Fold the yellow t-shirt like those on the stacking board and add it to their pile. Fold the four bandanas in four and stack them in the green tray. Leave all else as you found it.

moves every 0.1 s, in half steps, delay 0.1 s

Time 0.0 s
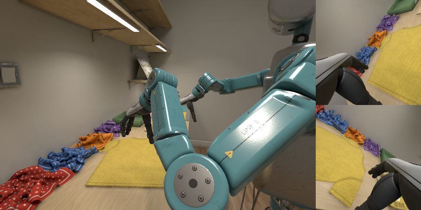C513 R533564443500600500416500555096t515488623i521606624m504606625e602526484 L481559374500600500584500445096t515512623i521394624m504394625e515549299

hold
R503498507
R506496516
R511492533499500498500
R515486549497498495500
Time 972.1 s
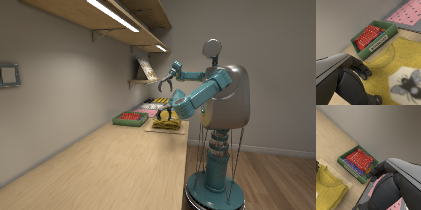C513 R514544570508599487401510513073t515503624i521590625m504591626e554517640 L511591523503599510597499475050t515486624i521421625m504421625e531549439

L500514500t500500501m500500501
L500514500
L500500500
hold
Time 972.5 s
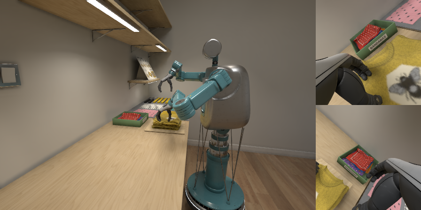C513 R514544570508599487401510513073t515503624i521590625m504591626e554517640 L511593523503599511597500475049t515486625i521421625m504422625e532550438

Li500500501
L500502500500500500500m500499500
hold
Lm500498500
Li499499500
Lt500501499
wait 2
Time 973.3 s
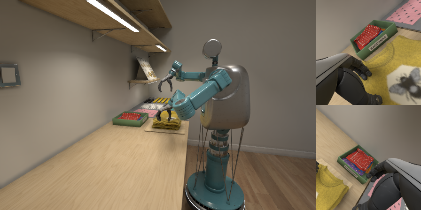C513 R514544570508599487401510513073t515503624i521590625m504591626e554517640 L511592523503599510597500475050t515485624i521421626m504421625e532550439

L500496500
L500486498i500499499
L500474500i501499499
L500462500i501500499
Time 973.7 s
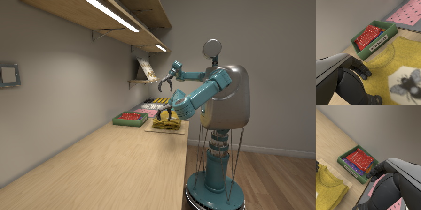C513 R514544570508599487401510513073t515503624i521590625m504591626e554517640 L511591523503599510597500475051t515486624i520420625m504420625e531550438

L500450500m500501500
L500444500499500498500t500503501i500497501m500498500
L500440500499500496500t500509501i500491501m500492500
L502442500499500496500t500514500i500486500m500486500
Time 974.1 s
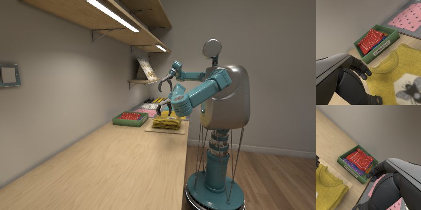C513 R514544570508599487401510513073t515503624i521590625m504591626e554517640 L511580523504599510597499475054t515488624i521419625m504419625e529546440

L504442499497502493500t500517500i500484500m500483500e480464508
L505440497497502493500t500517499i500483499m500482500
L505440495497500493500t500513499i500488499m500487500
L510442494499500494500
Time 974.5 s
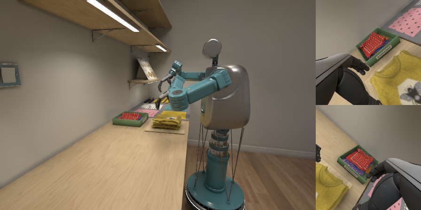C513 R514544570508599487401510513073t515503624i521590625m504591626e554517640 L512568523508599509597494475095t515508624i521398625m504399626e525539441

L510442494499500494500i500498499
L510442494497502495500e485454505
L510444492497502495500e485440501
L512444493497500493500e489434495
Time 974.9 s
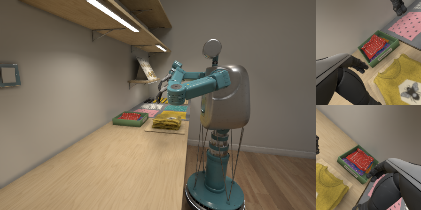C513 R514544570508599487401510513073t515503624i521590625m504591626e554517640 L514556521512599508596491474096t515512623i521394624m504394626e522532443

L512450493e493440494
L510458494499500496500e497446493
L510472494e500460490
L505480497499500498500e500470492
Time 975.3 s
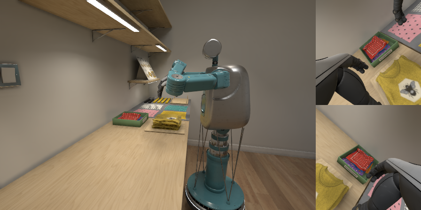C513 R514544570508599487401510513073t515503624i521590625m504591626e554517640 L516546520515599507596487474096t515512623i522394624m504394626e520520442

L502490499
L500496500500500498500
hold
hold
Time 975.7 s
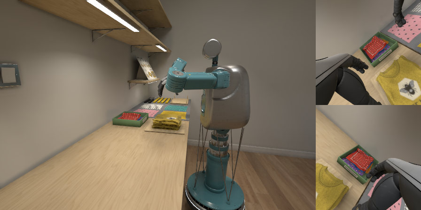C513 R514544570508599487401510513073t515503624i521590625m504591626e554517640 L517544520516598507596486474096t515512623i522394624m504394626e520515441

hold
hold
hold
hold
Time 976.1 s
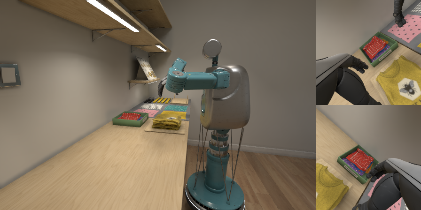C513 R514544570508599487401510513073t515503624i521590625m504591626e554517640 L517544520516598507596486474096t515512623i522394624m504394626e520516441

hold
hold
hold
hold
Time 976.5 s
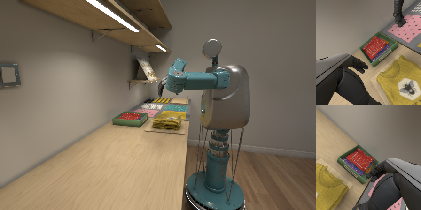C513 R514544570508599487401510513073t515503624i521590625m504591626e554517640 L517544520516598507596486474096t515512623i522394624m504394626e520516441

done
